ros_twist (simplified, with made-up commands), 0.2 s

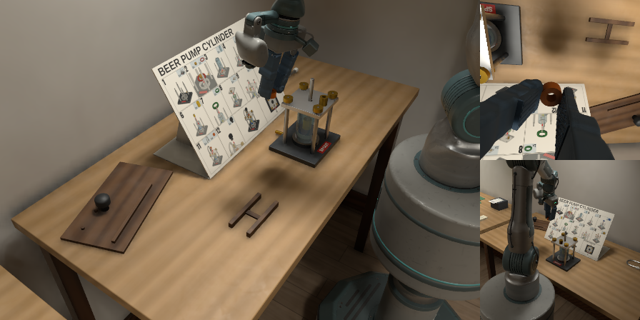R 407 248 232, 12 13 -98, 9 99 14, 22. Base. Camera -100 908 695, 52 -58 -62, -75 -66 0

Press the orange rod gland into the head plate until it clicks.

twist: {linear: {x: -0.039, y: -0.235, z: 0.024}, angular: {x: 0.03, y: 0.00, z: 0.38}}
gripper: {position: 0.012}
cmd_vel: {linear: {x: 0.000, y: 0.000}, angular: {z: 0.00}}
